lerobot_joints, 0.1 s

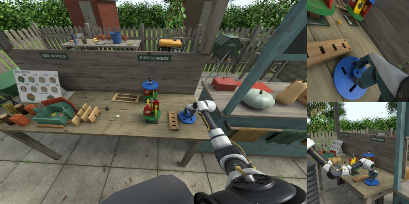R joints 19 36 76 47 -62 -21, 519 -468 29, 0 1 -100, 99 17 0, 21, tips 15 27 124, 24 63 126, 7 64 125, -10 40 60, -21 39 54. Torso joints 381. Base. Camera 80 -30 689, 70 -22 -68, -30 -95 0
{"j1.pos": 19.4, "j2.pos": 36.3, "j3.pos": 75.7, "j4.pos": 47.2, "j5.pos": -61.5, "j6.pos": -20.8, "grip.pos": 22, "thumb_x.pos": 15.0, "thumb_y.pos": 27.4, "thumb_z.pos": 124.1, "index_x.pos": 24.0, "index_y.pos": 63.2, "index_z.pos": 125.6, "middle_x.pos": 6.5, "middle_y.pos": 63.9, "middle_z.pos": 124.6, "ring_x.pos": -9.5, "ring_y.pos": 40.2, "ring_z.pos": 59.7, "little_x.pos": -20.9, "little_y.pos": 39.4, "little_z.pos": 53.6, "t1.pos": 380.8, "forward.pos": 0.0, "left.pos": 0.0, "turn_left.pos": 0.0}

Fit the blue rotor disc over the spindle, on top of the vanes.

{"j1.pos": 19.1, "j2.pos": 37.9, "j3.pos": 80.9, "j4.pos": 47.0, "j5.pos": -64.8, "j6.pos": -16.9, "grip.pos": 7, "thumb_x.pos": 17.0, "thumb_y.pos": 42.4, "thumb_z.pos": 120.1, "index_x.pos": 23.0, "index_y.pos": 55.2, "index_z.pos": 123.6, "middle_x.pos": 5.5, "middle_y.pos": 57.8, "middle_z.pos": 122.6, "ring_x.pos": -9.5, "ring_y.pos": 41.3, "ring_z.pos": 56.7, "little_x.pos": -20.9, "little_y.pos": 40.4, "little_z.pos": 51.6, "t1.pos": 380.9, "forward.pos": 0.0, "left.pos": 0.0, "turn_left.pos": 0.0}
